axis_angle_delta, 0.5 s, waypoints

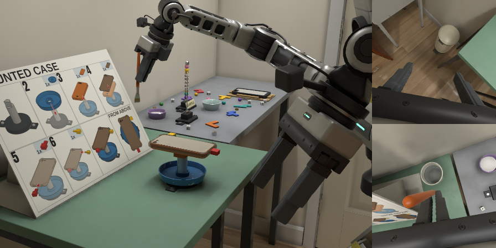R 576 -404 979, 40 -11 -91, -52 -84 -13, 8. L 370 351 1000, 53 5 -85, 9 -100 0, 82. Base. Camera 504 858 1265, -4 -95 -32, -100 4 2

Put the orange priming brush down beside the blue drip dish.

right position: -6.9 4.7 -2.1; rotation: 0.75 0.20 -0.63 36.1; gripper: 0.0
left position: 0.0 0.0 0.0
base: 0.0 0.0 0.0
